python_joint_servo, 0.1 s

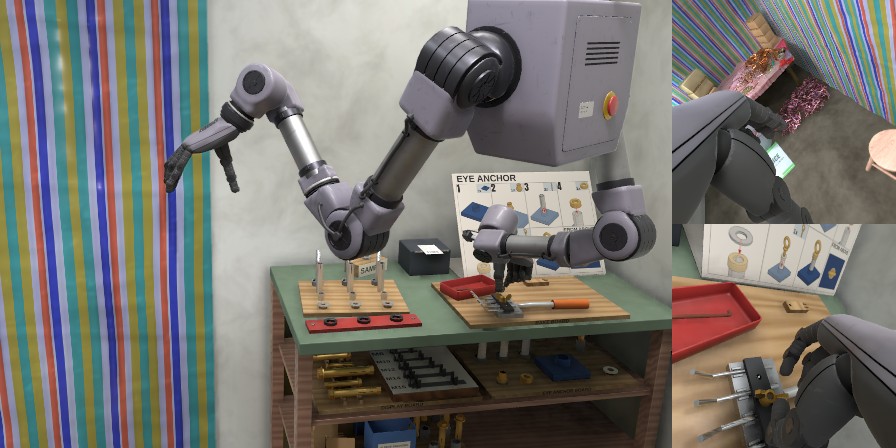R joints -28 -7 107 -44 -76 92, 231 -341 64, 0 0 -100, 9 -100 0, 13, tips 15 27 108, 23 66 109, 5 43 74, -11 40 65, -27 38 59. L joints 26 2 115 -26 -109 32, 507 353 383, 5 0 -100, -68 -73 -4, 96, tips 15 12 123, 26 -105 124, 5 -106 125, -16 -106 122, -40 -102 103. Torso joints 766. Base. Camera -596 1169 704, 65 -70 -28, -73 -69 3
right.servo_j([-0.494, -0.121, 1.860, -0.773, -1.333, 1.602])
right.gripper.move(0.013)
right.move_thumb(0.015, 0.027, 0.108)
right.move_index(0.023, 0.066, 0.109)
right.move_middle(0.005, 0.043, 0.074)
right.move_ring(-0.011, 0.040, 0.065)
right.move_little(-0.027, 0.038, 0.059)
left.servo_j([0.458, 0.032, 2.004, -0.453, -1.903, 0.556])
left.gripper.move(0.096)
left.move_thumb(0.015, 0.012, 0.123)
left.move_index(0.026, -0.105, 0.124)
left.move_middle(0.005, -0.106, 0.125)
left.move_ring(-0.016, -0.106, 0.122)
left.move_little(-0.040, -0.102, 0.103)
torso.move(0.766)
base.move(0.000, 0.000, 0.000)

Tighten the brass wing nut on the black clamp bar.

right.servo_j([-0.489, -0.123, 1.935, -0.764, -1.391, 1.545])
right.gripper.move(0.027)
right.move_thumb(0.015, 0.016, 0.109)
right.move_index(0.024, 0.076, 0.110)
right.move_middle(0.005, 0.043, 0.073)
left.servo_j([0.457, 0.032, 2.003, -0.454, -1.902, 0.556])
